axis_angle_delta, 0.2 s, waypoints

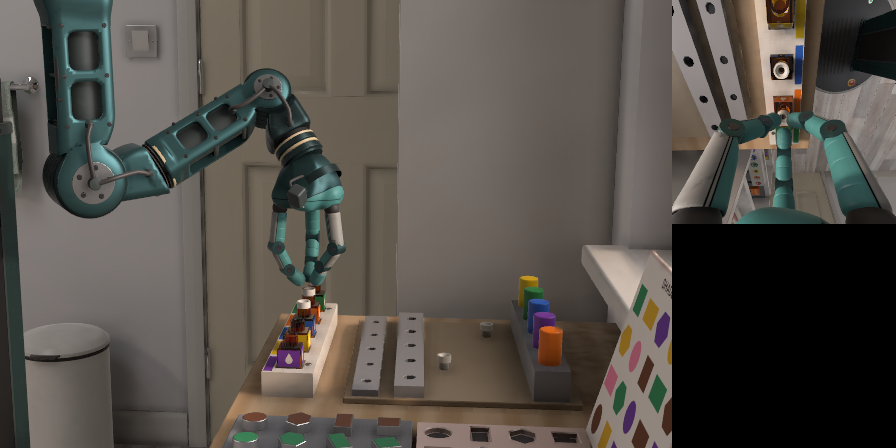R 343 83 96, 0 -1 -100, -84 54 0, 9, tips 0 -13 152, 11 6 153, -12 7 153. Base. Camera 471 -1232 422, -7 98 -19, 100 7 0

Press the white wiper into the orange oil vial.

position: 0.0 0.0 -0.4; gripper: 0.1; thumb: 0.0 0.4 0.0; index: -0.5 -0.3 0.0; middle: 0.4 -0.3 0.0
base: 0.0 0.0 0.0
